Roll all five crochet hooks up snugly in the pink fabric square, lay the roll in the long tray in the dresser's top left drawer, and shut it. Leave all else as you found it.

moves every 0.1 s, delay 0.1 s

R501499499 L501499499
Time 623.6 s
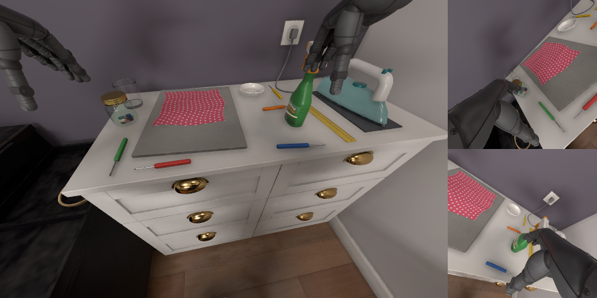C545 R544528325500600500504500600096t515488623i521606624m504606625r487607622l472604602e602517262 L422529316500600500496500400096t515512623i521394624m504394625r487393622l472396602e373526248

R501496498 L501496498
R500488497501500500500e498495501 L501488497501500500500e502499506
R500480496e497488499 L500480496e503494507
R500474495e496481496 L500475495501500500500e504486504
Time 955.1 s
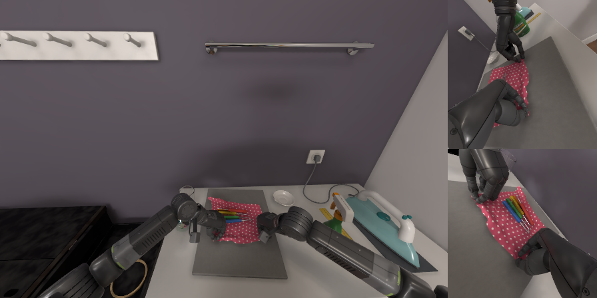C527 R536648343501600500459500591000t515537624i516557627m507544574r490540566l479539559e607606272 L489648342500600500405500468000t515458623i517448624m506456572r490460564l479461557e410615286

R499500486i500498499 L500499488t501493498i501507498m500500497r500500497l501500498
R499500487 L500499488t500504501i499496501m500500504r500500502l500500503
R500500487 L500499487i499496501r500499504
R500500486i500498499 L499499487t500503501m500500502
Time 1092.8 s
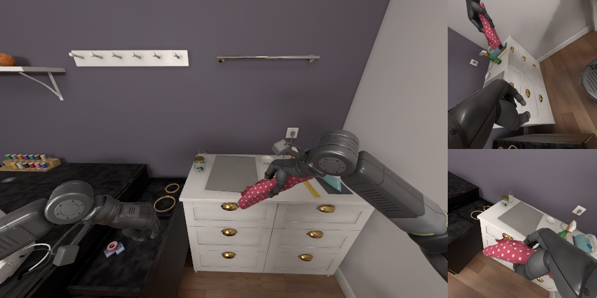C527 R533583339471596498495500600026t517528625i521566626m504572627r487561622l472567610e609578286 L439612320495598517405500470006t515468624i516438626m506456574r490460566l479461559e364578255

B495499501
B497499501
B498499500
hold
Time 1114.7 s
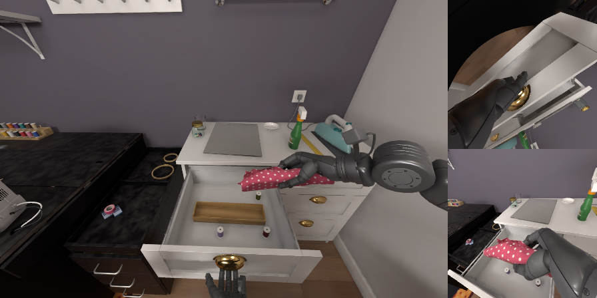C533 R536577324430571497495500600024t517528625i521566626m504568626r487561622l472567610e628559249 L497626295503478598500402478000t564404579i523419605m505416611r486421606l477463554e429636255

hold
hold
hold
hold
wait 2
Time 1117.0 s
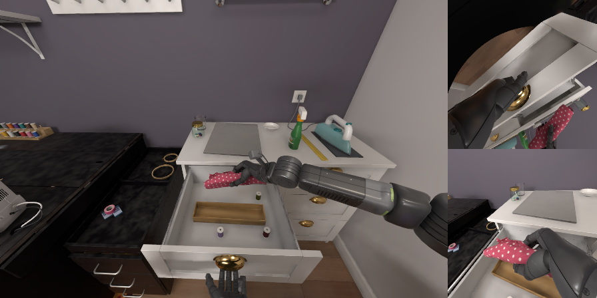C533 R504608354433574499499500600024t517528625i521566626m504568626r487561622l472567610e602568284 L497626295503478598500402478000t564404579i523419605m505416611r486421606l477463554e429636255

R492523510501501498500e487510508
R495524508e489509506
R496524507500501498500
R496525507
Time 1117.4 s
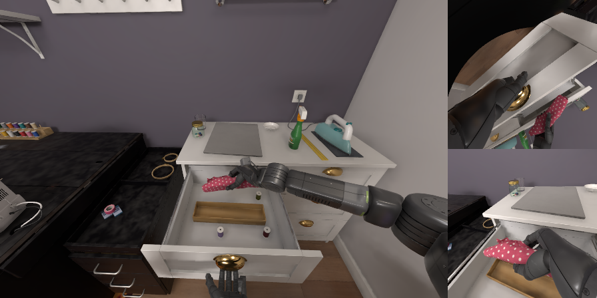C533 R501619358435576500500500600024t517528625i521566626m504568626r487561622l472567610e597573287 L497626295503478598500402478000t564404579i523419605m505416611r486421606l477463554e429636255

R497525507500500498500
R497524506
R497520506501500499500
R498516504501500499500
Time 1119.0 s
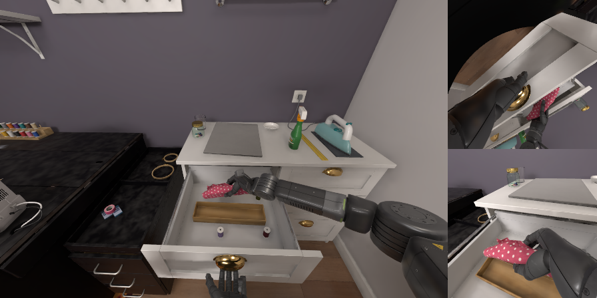C533 R499633363437578500500500600024t517528625i521566626m504568626r487561622l472567610e590581289 L497626295503478598500402478000t564404579i523419605m505416611r486421606l477463554e429636255

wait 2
R499508497501500498500
R498517496501499497500e495506501
R497522496501498497500e494508501
R498521497502499496500e494510500
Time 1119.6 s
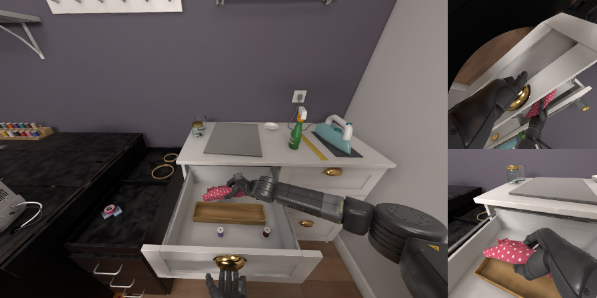C533 R499637362439579500500499600024t517528625i521566626m504568626r487561622l472567610e589582289 L497626295503478598500402478000t564404579i523419605m505416611r486421606l477463554e429636255

R498520496503499496500
R498517497503499496500
R499514497503500495500
R499512498504500494500
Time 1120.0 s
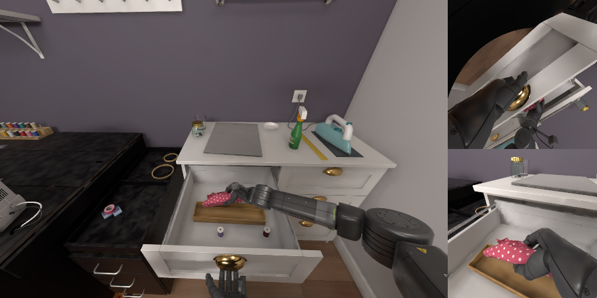C533 R498646361443582502498496600024t517528625i521566626m504568626r487561622l472567610e587587289 L497625295503478598500402478000t564404579i523419605m505416611r486421606l477463554e429636255

R499510499505500494500
R500509499504501494500
R500506499503501495500
R500504499503501496500
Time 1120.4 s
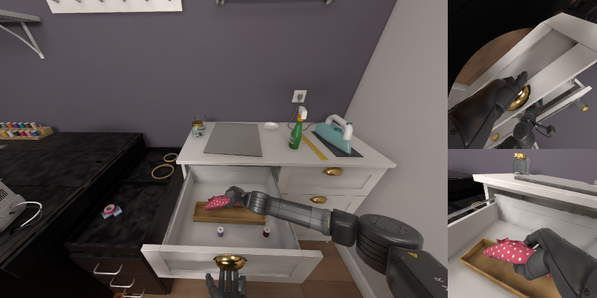C533 R499652361451587507498490599024t517528625i521566626m504568626r487561622l472567610e585591288 L497625295503478598500402478000t564404579i523419605m505416611r486421606l477463554e429636255

R500504499503501496500
R500504499503501497500
R501504499502501497500
R501505499502502496500
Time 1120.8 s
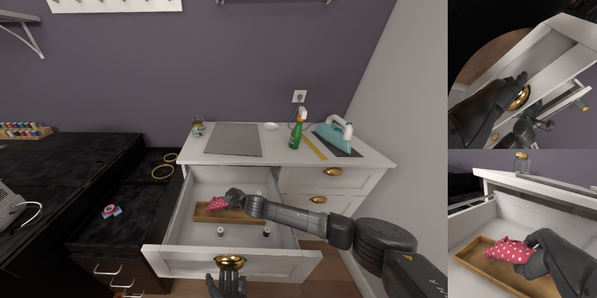C533 R499654361456589512498486599024t517528625i521566626m504568626r487561622l472567610e583594287 L497625295503478598500402478000t564404579i523419605m505416611r486421606l477463554e429636255

R500504499502501496500
R500503498501501496500
R501503498501501497500
R500503497501501497500
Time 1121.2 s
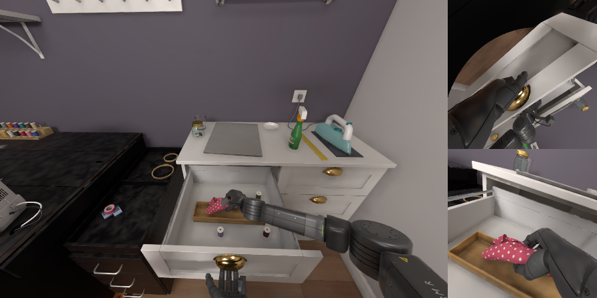C533 R500657361461591514499484599024t517528625i521566626m504568626r487561622l472567610e582595287 L497625295503478598500402478000t564404579i523419605m505416611r486421606l477463554e429636255

R500503497501500497500
R500502497501500497500
hold
hold
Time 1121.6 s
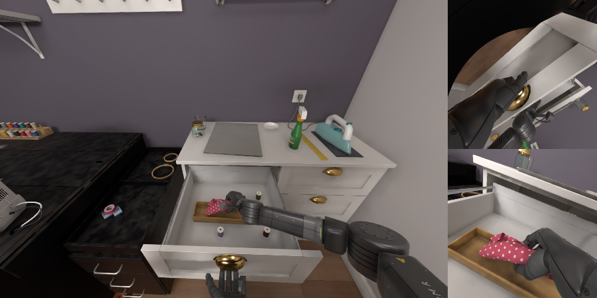C533 R500659360465592516499483599023t517528625i521565626m504568626r487561622l472567610e581597287 L497625295503478598500402478000t564404579i523419605m505416611r486421606l477463554e429636255

hold
hold
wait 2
R500500497500500498500
R500501496500500497500
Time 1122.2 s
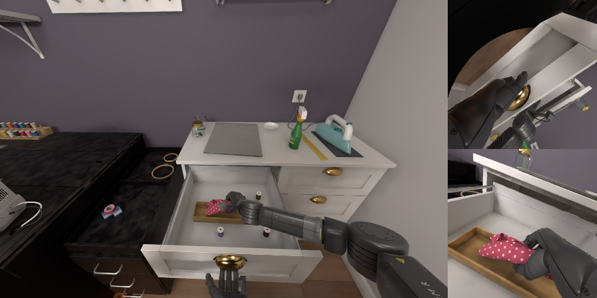C533 R500659360466593516499483599023t517528625i521565626m504568626r487561622l472567610e581597287 L497625295503478598500402478000t564404579i523419605m505416611r486421606l477463554e429636255

R499501495500501496500e496497502
R499501495500501496500e496497503
R499501496500500496500
R500503496499500496500
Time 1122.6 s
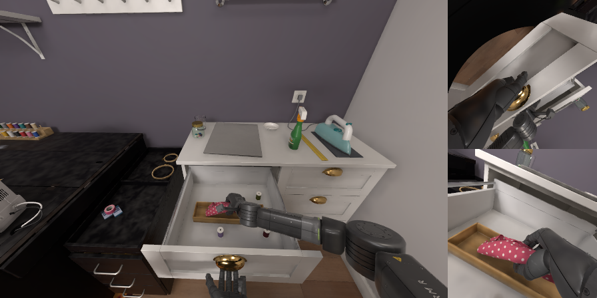C533 R500660359471594516499483599023t517528625i521565626m504568626r487561622l472567610e580596288 L497626295503478597500402478000t564404579i523418605m505416611r486421606l477463554e429636255

R499501497499501497500
R500501497499501497500
hold
R500499499
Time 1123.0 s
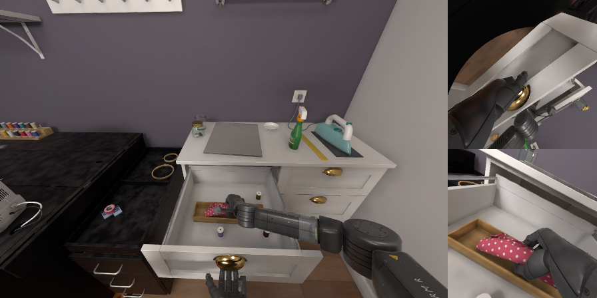C533 R501661358475596515499484599023t517528625i521565626m504568626r487561622l472567610e579596288 L497626295503478598500402478000t564404579i523419605m505416611r486421606l477463554e429636255

hold
hold
hold
Rt498494500i500507500m500503500r500510500l500506499
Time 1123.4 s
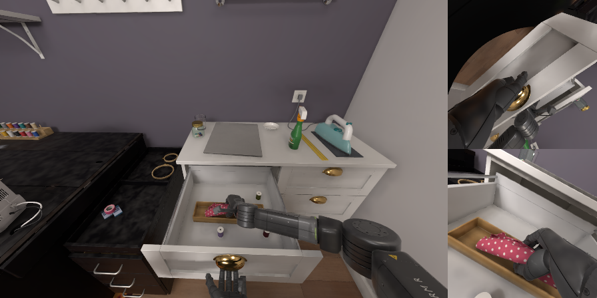C533 R501662358476596515499485599023t517528625i521565626m504568626r487561622l472567610e579596289 L497626295503478598500402478000t564404579i523419605m505416611r486421606l477463554e429636255

R499497499t497486500i500514500m500509500r500513500l501510499
Rt497480499i500517500m500513500r500517500l501513499
R500496500t499485499i500510500r500512500l500511500
R500496500t500490499i500503500
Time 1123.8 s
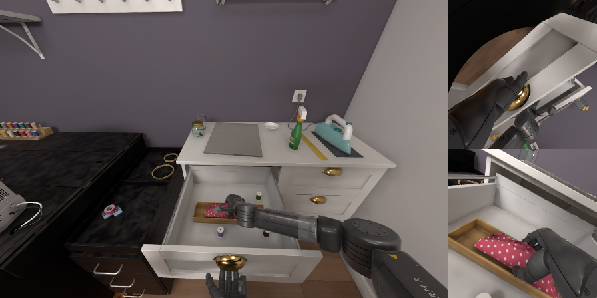C533 R501661358476596515499485599045t515517624i521578626m504576626r487575622l473577609e579596289 L497626295503478598500402478000t564404579i523419605m505416611r486421606l477463554e429636255

R500495500t500491500m500504500r500506500
R500495500501500499500t500491500m500505500r500507500
R500495500501500498500t500491500m500505500r500508500
R499495500t501491500m500506501r500508500
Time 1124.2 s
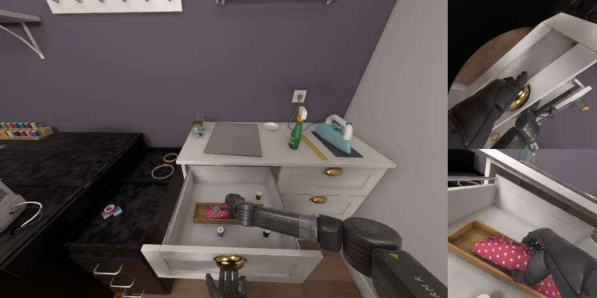C533 R501660358476596515499484599051t514514624i521581626m504578625r488577622l472584610e579595289 L497626295503478598500402478000t564404579i523419605m505416611r486421606l477463554e429636255

R499495500500500498500r500507500
R499496499499500497500t501496500m500499500r500499500
R499497499498500497500t501498501r500497500
R499497500t501500501
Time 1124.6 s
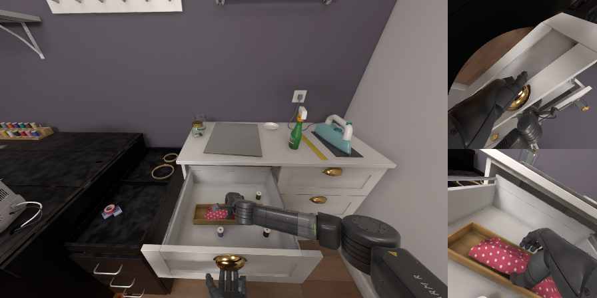C533 R501659358479597515499485599061t515507624i521581626m504584626r487585622l472584610e578594290 L497626295503478598500402478000t564404579i523419605m505416611r486421606l477463554e429636255

Rt500502501
Rt500504500
Rt500505500
R500499499
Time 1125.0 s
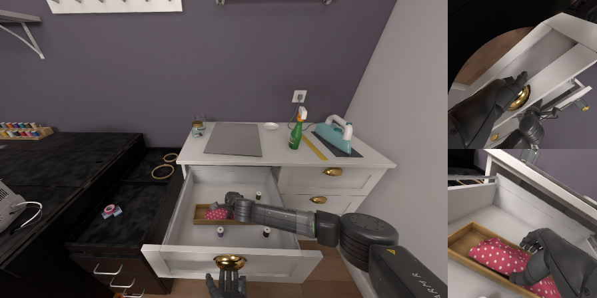C533 R500658359481597513499486599058t515508625i521581626m504582625r488582622l472584610e577593290 L497626295503478598500402478000t564404579i523419605m505416611r486421606l477463554e429636255

hold
hold
R500490499499501499500
R501480499498501499500
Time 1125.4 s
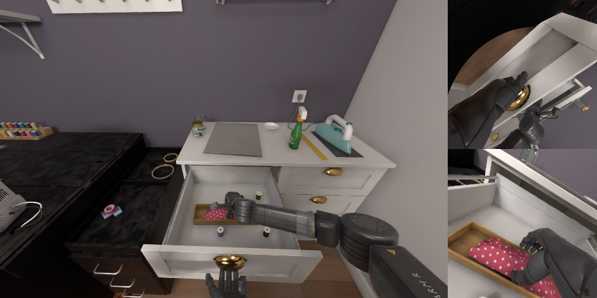C533 R500658358481597513499486599055t516511625i521581626m504582625r488582622l472584610e577593290 L497626295503478598500402478000t564404579i523419605m505416611r486421606l477463554e429636255

R503475499497501499500e505482505
R507474498497500499500e508480505
R514468498497500498500e514478502
R521463497497500498500e520476499
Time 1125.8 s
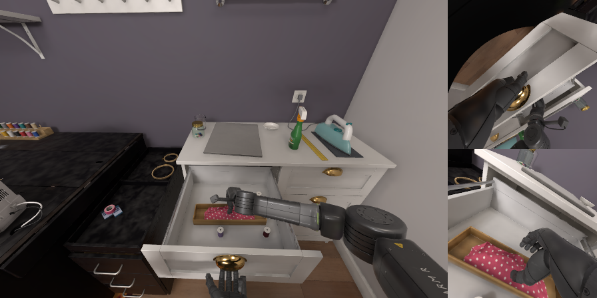C533 R502649358483598510500490599055t516511625i521581626m504582625r488582622l472584610e579587292 L497626295503478597500402478000t564404579i523419605m505416611r486421606l477463554e429636255

R526460496496500498500e523474497
R528462495496500498500e524475495
R531464495497500499500e526476492
R535469494497500499500
